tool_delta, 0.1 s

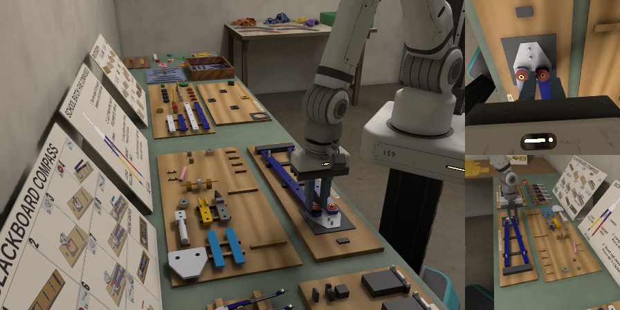R 174 470 718, 0 100 0, -97 0 -22, 22. Base. Camera 511, -1 44 90, 100 1 0

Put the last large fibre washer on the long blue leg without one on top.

R500500505500500500495 B500500500
